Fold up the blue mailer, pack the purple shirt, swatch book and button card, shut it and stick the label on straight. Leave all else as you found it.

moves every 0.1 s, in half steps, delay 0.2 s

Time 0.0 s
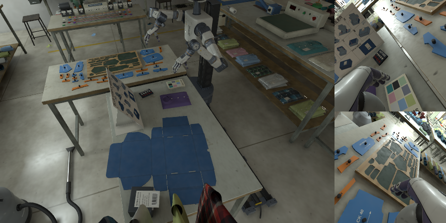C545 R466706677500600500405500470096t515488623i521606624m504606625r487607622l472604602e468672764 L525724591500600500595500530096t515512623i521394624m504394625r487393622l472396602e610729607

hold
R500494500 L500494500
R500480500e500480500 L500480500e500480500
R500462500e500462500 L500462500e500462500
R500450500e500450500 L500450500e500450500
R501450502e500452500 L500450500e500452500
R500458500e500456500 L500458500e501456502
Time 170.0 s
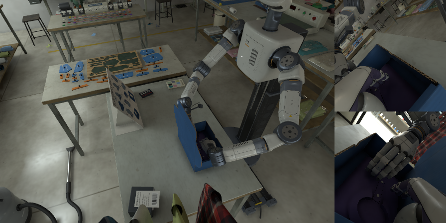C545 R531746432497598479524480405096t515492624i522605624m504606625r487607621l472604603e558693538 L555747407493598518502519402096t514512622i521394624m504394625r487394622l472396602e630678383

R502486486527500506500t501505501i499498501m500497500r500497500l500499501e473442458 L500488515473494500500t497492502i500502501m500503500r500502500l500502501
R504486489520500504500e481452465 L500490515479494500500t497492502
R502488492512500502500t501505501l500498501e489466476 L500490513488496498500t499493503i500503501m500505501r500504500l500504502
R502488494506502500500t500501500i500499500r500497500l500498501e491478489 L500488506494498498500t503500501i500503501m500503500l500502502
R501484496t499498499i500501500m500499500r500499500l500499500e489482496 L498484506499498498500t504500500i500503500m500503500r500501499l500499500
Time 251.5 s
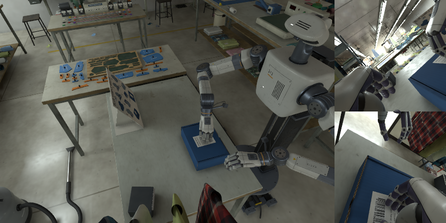C545 R555733424500600502495502400027t515526624i521568625m504568625r488568622l473570609e562691529 L574724373443582503582557496031t515476624i521430626m504430626r487430621l473428609e687681321

R498504501
R498494501m500501501
R498482501
R497470511
R494466527
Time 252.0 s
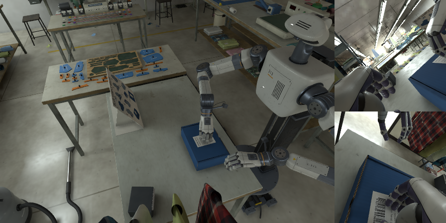C545 R555732424500600502495502400027t515526624i521567625m504568625r488568622l473570609e562691529 L574724373443582503582557496031t515476624i521430626m504430626r487430621l473428609e687681321

R488470555
R481472584
R474474607
R472474613
R472474615
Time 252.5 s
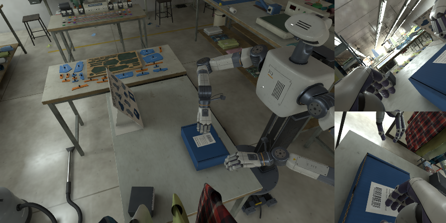C545 R552725436500600502495502400027t515526624i521567625m504568626r488568622l473570609e563686538 L574724373443582503582557496031t515476624i521430626m504430626r487430621l473428609e687681321

R474474613
R472474613
R472474613
R478480592
R489490551
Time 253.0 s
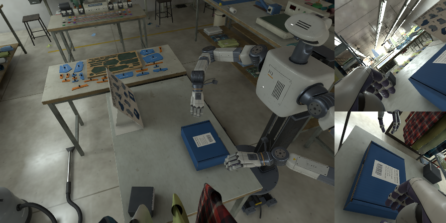C545 R545719463500600501495501400027t515526624i521567625m504568626r488568622l473570609e573677560 L574724373443582503582557496031t515476624i521430626m504430626r487430621l473428609e687681321

hold
hold
hold
hold
hold
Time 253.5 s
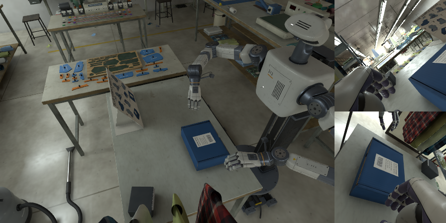C545 R543717473500600502495502400027t515526624i521567625m504568626r488568622l473570609e579673568 L574724373443582503582557496031t515476624i521430626m504430626r487430621l473428609e687681321

hold
hold
hold
hold
hold
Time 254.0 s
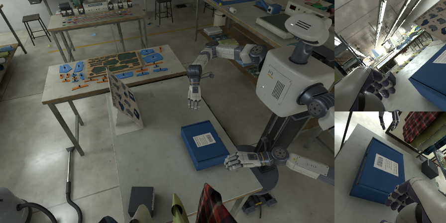C545 R543717473500600502495502400027t515526624i521567625m504568626r488568622l473570609e579673568 L574724373443582503582557496031t515476624i521430626m504430626r487430621l473428609e687681321

hold
hold
hold
hold
hold
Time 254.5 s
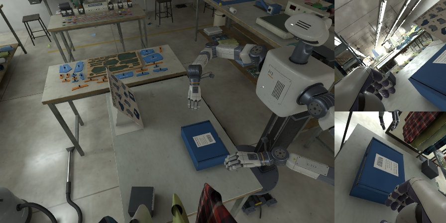C545 R543717473500600502495502400027t515526624i521567625m504568626r488568622l473570609e579673568 L574724373443582503582557496031t515476624i521430626m504430626r487430621l473428609e687681321

done
